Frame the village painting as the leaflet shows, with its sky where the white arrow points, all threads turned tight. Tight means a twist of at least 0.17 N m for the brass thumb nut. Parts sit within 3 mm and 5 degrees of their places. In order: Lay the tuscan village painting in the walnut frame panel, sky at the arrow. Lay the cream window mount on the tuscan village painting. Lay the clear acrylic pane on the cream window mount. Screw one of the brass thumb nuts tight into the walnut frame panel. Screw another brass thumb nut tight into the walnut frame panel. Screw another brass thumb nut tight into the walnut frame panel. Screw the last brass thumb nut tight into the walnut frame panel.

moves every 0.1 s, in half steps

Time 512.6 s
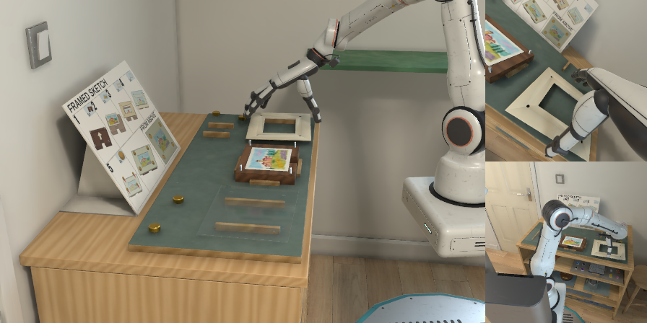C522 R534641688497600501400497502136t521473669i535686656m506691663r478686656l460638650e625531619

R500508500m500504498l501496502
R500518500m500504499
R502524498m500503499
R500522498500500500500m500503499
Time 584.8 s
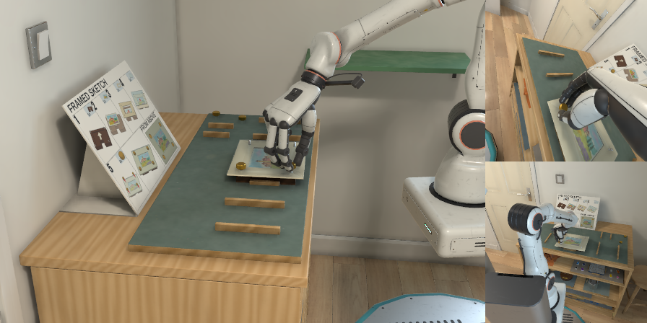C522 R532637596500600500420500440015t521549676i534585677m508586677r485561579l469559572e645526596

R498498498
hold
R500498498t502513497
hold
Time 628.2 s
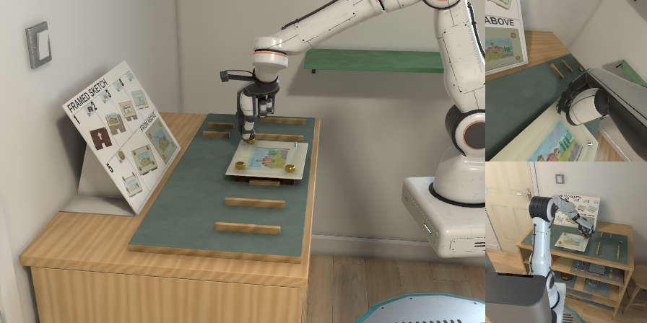C522 R506637643499600500479499598000t534562673i533580677m509586679r485561579l469559572e613531600

R506492498500468498500t499497500i500501499m500502499
R504490498498462500500t499497500i500501499m500502499
R504492500498460500500t497491501i500507500m500506500r500499502l500499502
R502498500498460500500t493485503i500511501m500506500r500499505l501498505
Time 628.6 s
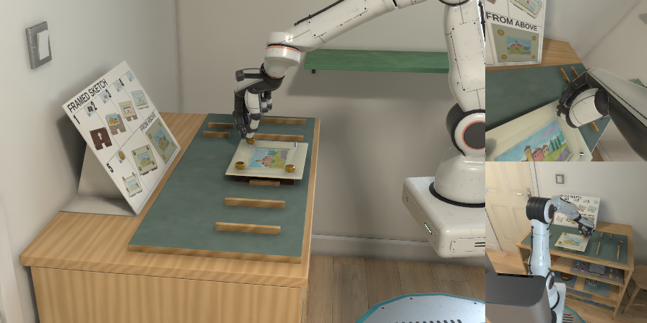C522 R506635643500600500454500589007t533558673i534582676m509589678r485560580l469559573e619529601

R502504498500460500500t491485503m500504500r500498505l502496506
R502508498500460502500t492489503i500506501r500498509l501498507
R502508500498464502500t495494501r500499506
R502504502498480502500t497497501r500500505l500500505
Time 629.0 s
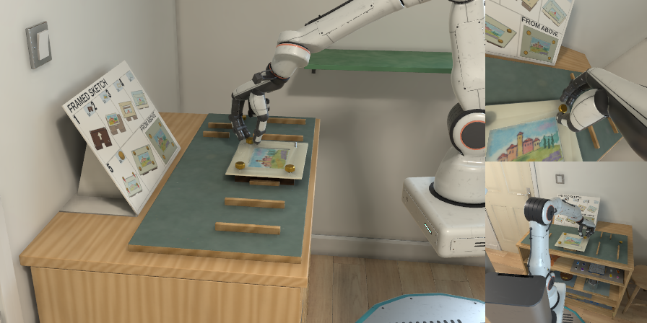C522 R506637643500600500431500572029t523542676i534592678m509593678r486558589l469556581e624528601

Rr500500503
R502498498500498502500t499499500i500501500r500500503
Rl501500502
Rr500499502
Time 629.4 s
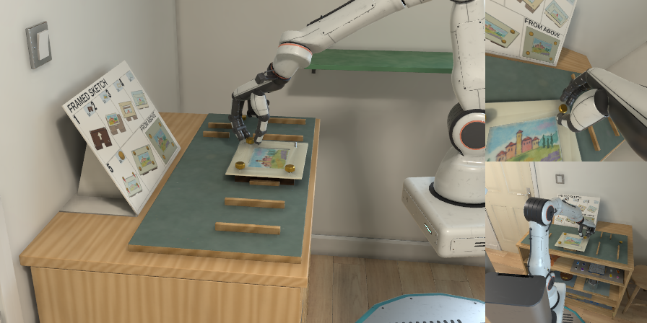C522 R506637643499600500428499570031t522540676i534593678m509593678r486558593l470555584e624528601

R502500500t500503500i500498500m500497500
R502504500t500504500i500496500m500495500
R502504500
R502502500t500504500i500496500m500495500
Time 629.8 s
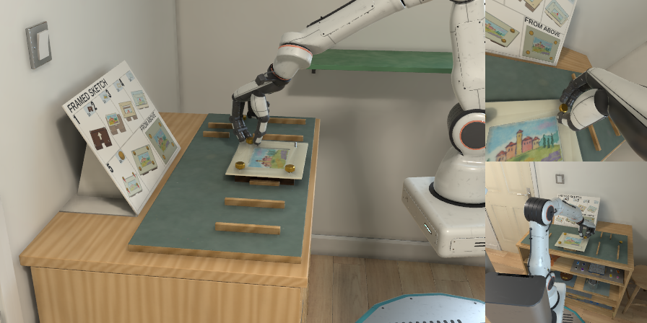C522 R506638643499600500428499570024t522544676i534589678m509589678r486557594l470556585e624528601

R502500500i500496500m500495500
Rt500503500i500496500m500495500
R502500500500504500500t500503500i500496500m500501500
R502500500500518500500t499504500i500496500
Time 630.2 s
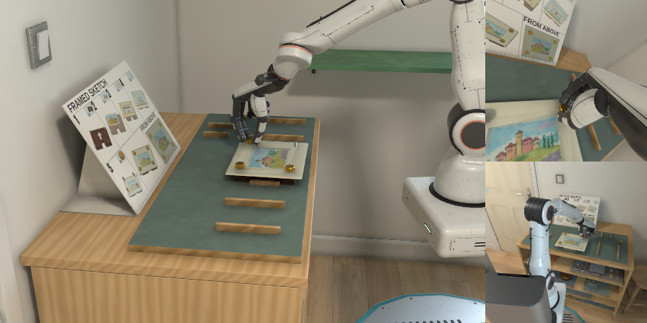C522 R506638643499600500429499570018t522546677i534586678m509587679r486557594l470556585e624528601

R502500498500532500500t499500500i500501500m500498499
R500500498500538498500t501508497i499497498m499491497r500500498l500500498
R500500500500538498500t503517494i498492497m499487495r500500496l501500496
R500500500500538500500t503522493i498489497m499486495r500500496
